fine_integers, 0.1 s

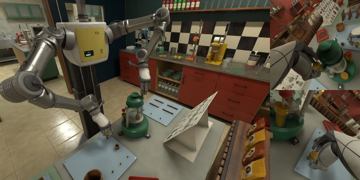R 449 -192 58, 0 0 -100, 100 1 0, 39, tips 14 23 134, 26 78 135, 7 78 135, -11 43 71. L 522 77 284, -2 -1 -100, -80 59 1, 31, tips 15 -27 134, 26 -74 136, 7 -75 135, -11 -44 71. Base. Camera 980 -506 700, -59 65 -48, 74 67 0
44874,-19210,5834,22144,22263,23,3892,1402,2297,13429,2567,7843,13533,698,7775,13487,-1090,4340,7094,52244,7699,28370,14065,-27873,45,3139,1469,-2690,13389,2582,-7419,13561,699,-7478,13550,-1065,-4363,7118,0,0,0

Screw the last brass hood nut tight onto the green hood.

44889,-19132,5836,22144,22264,27,3868,1416,2350,13465,2566,7889,13556,696,7793,13492,-1140,4333,7106,52084,7887,28290,19993,-24233,80,3099,1501,-2685,13393,2583,-7369,13553,698,-7483,13548,-1070,-4337,7043,4,3,-3
